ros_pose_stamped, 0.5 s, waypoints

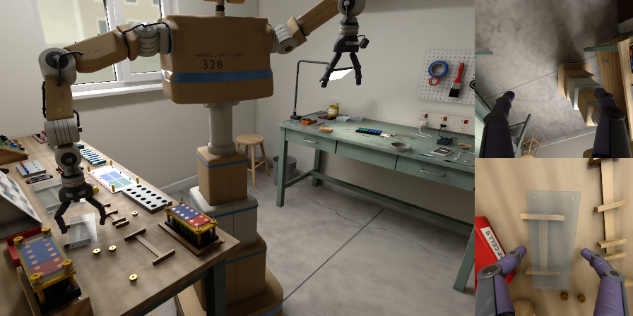R 231 -559 831, 0 0 -100, -3 100 0, 90, tips 0 -54 146, 0 53 147. L 362 303 1242, 0 0 -100, 0 -100 0, 126, tips 0 75 146, 0 -74 147. Base. Camera 1157 -441 1371, -85 38 -36, 41 91 0
right_pose: {position: {x: 0.2308, y: -0.5591, z: 0.8310}, orientation: {x: 0.017, y: -1.000, z: 0.001, w: 0.001}}
right_gripper: {position: 0.0901}
right_thumb: {thumb_x: 0.0000, thumb_y: -0.0536, thumb_z: 0.1462}
right_index: {index_x: 0.0000, index_y: 0.0531, index_z: 0.1470}
left_pose: {position: {x: 0.3619, y: 0.3027, z: 1.2425}, orientation: {x: -1.000, y: -0.001, z: 0.001, w: 0.000}}
left_gripper: {position: 0.1261}
left_thumb: {thumb_x: 0.0000, thumb_y: 0.0746, thumb_z: 0.1460}
left_index: {index_x: 0.0000, index_y: -0.0740, index_z: 0.1466}
base: {forward: 0.0000, left: 0.0000, turn_left: 0.000}

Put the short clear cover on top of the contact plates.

right_pose: {position: {x: 0.2328, y: -0.5619, z: 0.8221}, orientation: {x: 0.017, y: -1.000, z: 0.001, w: 0.001}}
right_gripper: {position: 0.0905}
right_thumb: {thumb_x: 0.0000, thumb_y: -0.0537, thumb_z: 0.1461}
right_index: {index_x: 0.0000, index_y: 0.0535, index_z: 0.1470}
left_pose: {position: {x: 0.3621, y: 0.3026, z: 1.2424}, orientation: {x: -1.000, y: -0.001, z: 0.001, w: 0.000}}
base: {forward: -0.0001, left: 0.0000, turn_left: 0.000}
